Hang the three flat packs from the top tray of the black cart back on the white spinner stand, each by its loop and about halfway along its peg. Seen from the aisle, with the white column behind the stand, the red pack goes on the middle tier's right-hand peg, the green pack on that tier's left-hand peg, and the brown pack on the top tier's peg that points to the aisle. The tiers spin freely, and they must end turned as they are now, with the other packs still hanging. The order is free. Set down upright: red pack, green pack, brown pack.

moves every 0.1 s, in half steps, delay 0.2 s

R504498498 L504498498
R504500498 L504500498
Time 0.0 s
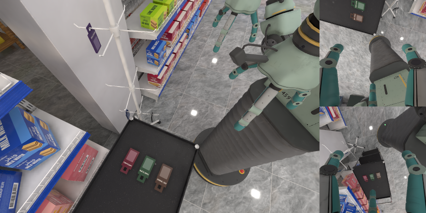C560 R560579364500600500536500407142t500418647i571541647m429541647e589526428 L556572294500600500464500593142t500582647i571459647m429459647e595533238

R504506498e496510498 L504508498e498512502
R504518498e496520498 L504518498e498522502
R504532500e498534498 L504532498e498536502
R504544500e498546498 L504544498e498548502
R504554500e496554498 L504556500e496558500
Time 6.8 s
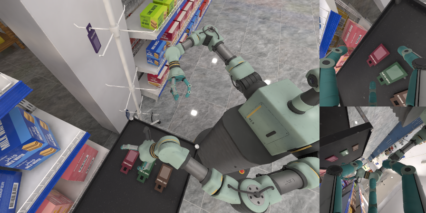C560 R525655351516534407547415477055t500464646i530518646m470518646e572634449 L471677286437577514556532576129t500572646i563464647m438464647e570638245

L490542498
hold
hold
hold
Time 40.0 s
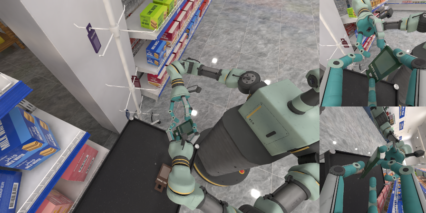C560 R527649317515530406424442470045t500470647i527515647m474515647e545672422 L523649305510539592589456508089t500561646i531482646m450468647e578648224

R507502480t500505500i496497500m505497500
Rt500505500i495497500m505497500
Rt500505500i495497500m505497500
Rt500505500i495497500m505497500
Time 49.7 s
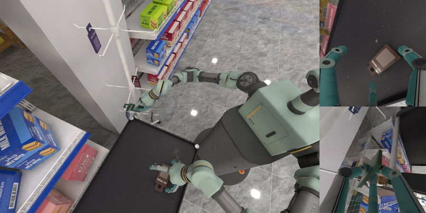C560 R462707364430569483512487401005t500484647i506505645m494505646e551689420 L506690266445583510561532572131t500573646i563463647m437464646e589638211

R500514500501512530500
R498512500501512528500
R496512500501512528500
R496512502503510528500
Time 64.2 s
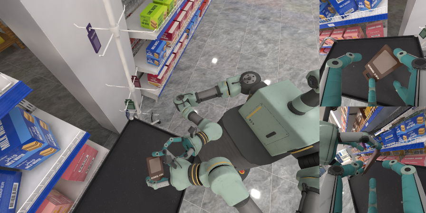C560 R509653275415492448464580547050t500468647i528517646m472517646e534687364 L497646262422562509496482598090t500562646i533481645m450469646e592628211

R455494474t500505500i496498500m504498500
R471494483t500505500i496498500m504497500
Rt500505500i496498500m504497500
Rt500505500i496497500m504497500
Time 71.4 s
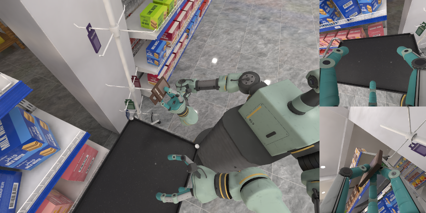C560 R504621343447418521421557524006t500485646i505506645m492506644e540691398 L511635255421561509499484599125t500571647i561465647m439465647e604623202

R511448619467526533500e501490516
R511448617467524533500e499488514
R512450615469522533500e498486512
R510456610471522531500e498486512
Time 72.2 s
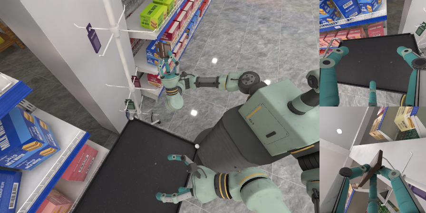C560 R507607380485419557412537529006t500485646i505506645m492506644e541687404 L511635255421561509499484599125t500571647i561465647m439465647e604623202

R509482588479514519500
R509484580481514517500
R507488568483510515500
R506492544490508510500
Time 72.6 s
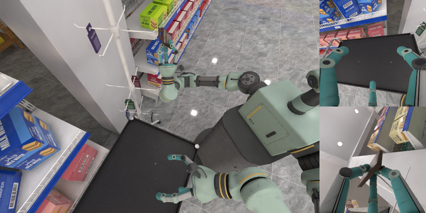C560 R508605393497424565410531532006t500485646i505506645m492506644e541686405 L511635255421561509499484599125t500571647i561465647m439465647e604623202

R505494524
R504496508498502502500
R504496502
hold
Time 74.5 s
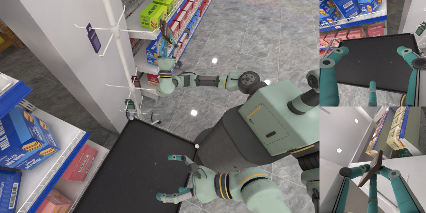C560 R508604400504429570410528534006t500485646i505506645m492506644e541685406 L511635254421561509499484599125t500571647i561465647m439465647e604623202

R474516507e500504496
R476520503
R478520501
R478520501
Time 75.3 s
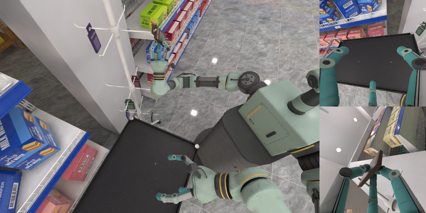C560 R499610402503428570409527532006t500485646i505506645m492506644e541688404 L511635255421561509499484599125t500571647i561465647m439465647e604623202

R458504490479498519500
R459502486473498523500
R459502482471498525500
R461500480471496527500
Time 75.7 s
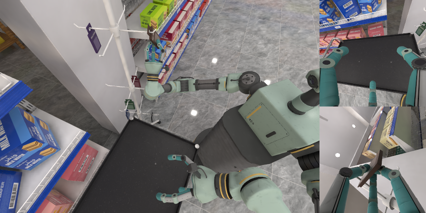C560 R493612402508434575407523530006t500485646i505506645m492506644e538687396 L511635255421561509499484599125t500571647i561465647m439465647e604623202

R461500480471496527500
R463498481471496527500
R465496481471494525500
R467494481473494523500
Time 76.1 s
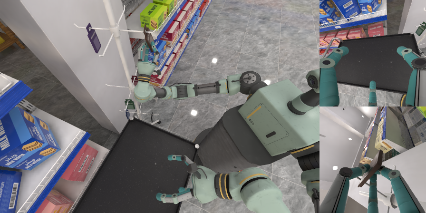C560 R485613399516451586404513525006t500485646i505506645m492506644e531678374 L511635254421561509499484599125t500571647i561465647m439465647e604622202

R469494483473492521500
R469494485475492521500
R470494487477492519500
R472494489481494515500
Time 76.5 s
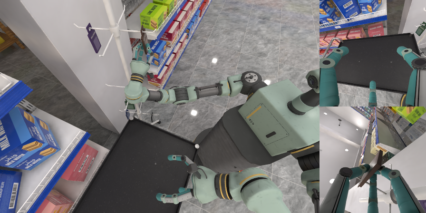C560 R480613396518466592402504521006t500485646i505506645m492506644e529666361 L511635254421561509499484599125t500571647i561465647m439465647e604622202

R476498491486496511500
R478502493i490490492
hold
hold
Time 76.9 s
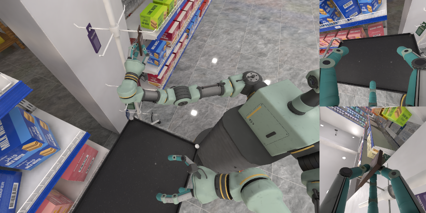C560 R475614395518475595402499519006t500485646i505506645m492506644e529653354 L511635254421561509499484599125t500571647i561465647m439465647e604622202

R502498502500498500500
R506498502
hold
hold
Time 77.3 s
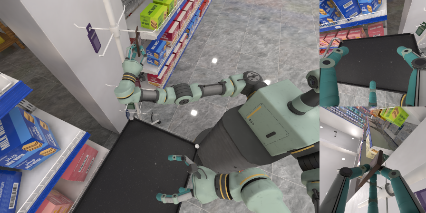C560 R473614394518476595402498518006t500484646i504506645m492506644e529649353 L511635254421561509499484599125t500571647i561465647m439465647e604622202

hold
Rt500508497i493493495m506496497
Rt500503499i497497498m502499499
Rt500499500i501500500m499500500
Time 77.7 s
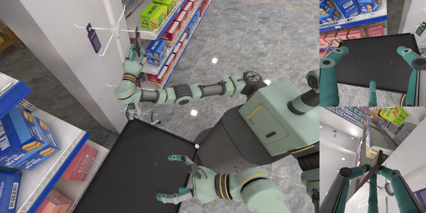C560 R473614394518476595402499518006t500484647i505506645m492506644e529650353 L511635254421561509499484599125t500571647i561465647m439465647e604622202

Rt500498500i502501500m498501500
Rt500497500i503502500m497502500
Rt500496499i504502500m496502500
Rt500490499i515507500m489506501
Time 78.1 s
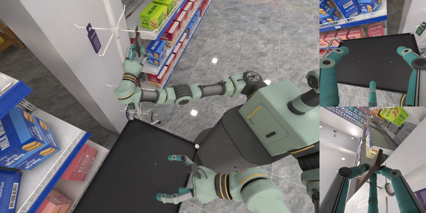C560 R473614394518476595402499518011t500481647i506507645m490507644e529650353 L511635254421561509499484599125t500571647i561465647m439465647e604622202

Rt500494500i514506501m490505502
Rm491504502
Ri506502501
hold
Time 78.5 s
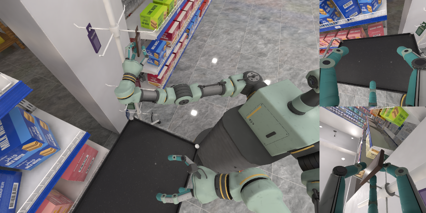C560 R473614394518476595402499518031t500474647i519512646m481512645e529650353 L511635254421561509499484599125t500571647i561465647m439465647e604622202

hold
hold
R505502484500496500500t500496499i504502500m496502500
R503506464500492500500t500488499i511506500m489506500
R500512444500486500500t500489500
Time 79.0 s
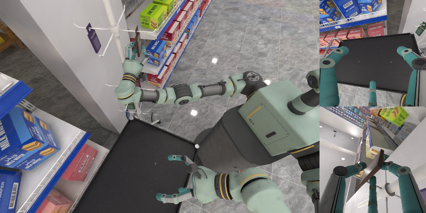C560 R473614394518476595402499518036t500474647i522513646m478513646e529650353 L511635254421561509499484599125t500571647i561465647m439465647e604622202

R505518432500484500500
R520528437500484500500
R544538446500486500500t500499500
R571552465
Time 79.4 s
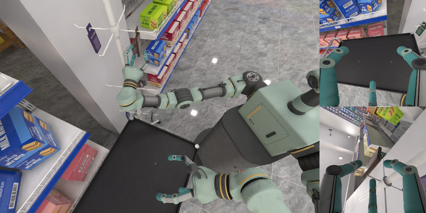C560 R472616386511476596401499511058t500463647i532519646m468518646e530654349 L511635254421561509499484599125t500571647i561465647m439465647e604622202

R595562482
R606566492
R608566498e537624527
R594556500
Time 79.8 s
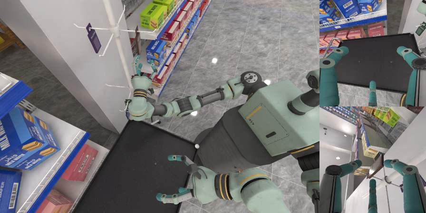C560 R482624380505476597400499505060t500462647i533519646m468519646e533673348 L511635254421561510499484599125t500571647i561465647m439465647e604622202

R574542501
R550526502
hold
hold
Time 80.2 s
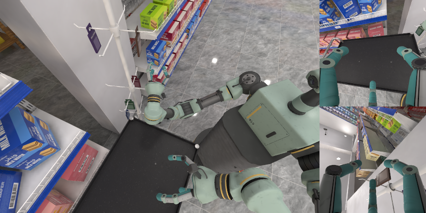C560 R496633380505476597400499505060t500462647i533519646m468519646e538691352 L511635254421561510499484599125t500571647i561465647m439465647e604623202

hold
hold
hold
hold
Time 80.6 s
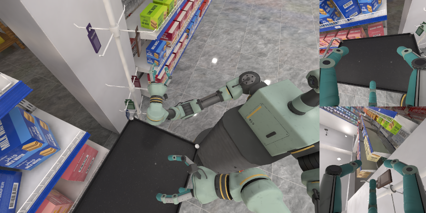C560 R498635380506476597400499506060t500462647i533519646m468519646e540694353 L511635254421561509499484599125t500571647i561465647m439465647e604623202

hold
R502498502
hold
hold
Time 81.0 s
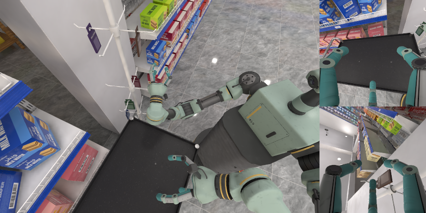C560 R498635380506476597400499506060t500462647i533519646m468519646e540694353 L511635254421561509499484599125t500571647i561465647m439465647e604623202

hold
hold
hold
hold
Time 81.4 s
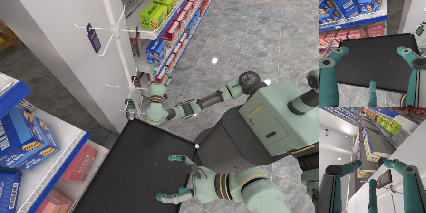C560 R498635380506476597400499506060t500462647i533519646m468519646e540694353 L511635254421561509499484599125t500571647i561465647m439465647e604623202

done
